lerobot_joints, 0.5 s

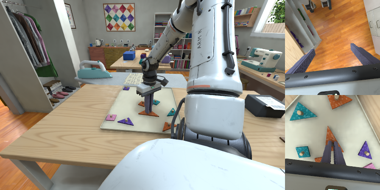R joints -6 145 -48 108 -26 43 173, 263 -567 27, 1 0 -100, 49 87 1, 9. L joints 146 8 -140 44 151 -111 21, 492 182 363, 0 0 -100, 0 100 0, 128. Torso joints 401. Base. Head -68 30. Camera 104 -84 418, 32 -80 -50, -93 -37 0
{"right_j1.pos": -5.9, "right_j2.pos": 144.8, "right_j3.pos": -48.4, "right_j4.pos": 108.0, "right_j5.pos": -25.7, "right_j6.pos": 43.5, "right_j7.pos": 173.0, "right_grip.pos": 7, "left_j1.pos": 146.5, "left_j2.pos": 8.4, "left_j3.pos": -139.5, "left_j4.pos": 43.9, "left_j5.pos": 151.2, "left_j6.pos": -111.0, "left_j7.pos": 21.5, "left_grip.pos": 100, "t1.pos": 401.1, "forward.pos": 0.0, "left.pos": 0.0, "turn_left.pos": 0.0, "pan.pos": -68.0, "tilt.pos": 30.0}

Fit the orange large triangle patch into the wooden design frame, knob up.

{"right_j1.pos": 3.9, "right_j2.pos": 146.3, "right_j3.pos": -52.2, "right_j4.pos": 107.9, "right_j5.pos": -30.0, "right_j6.pos": 50.7, "right_j7.pos": 162.0, "right_grip.pos": 6, "left_j1.pos": 146.6, "left_j2.pos": 8.3, "left_j3.pos": -139.5, "left_j4.pos": 43.9, "left_j5.pos": 151.2, "left_j6.pos": -111.0, "left_j7.pos": 21.5, "left_grip.pos": 100, "t1.pos": 400.9, "forward.pos": 0.0, "left.pos": 0.0, "turn_left.pos": 0.0, "pan.pos": -68.0, "tilt.pos": 30.0}
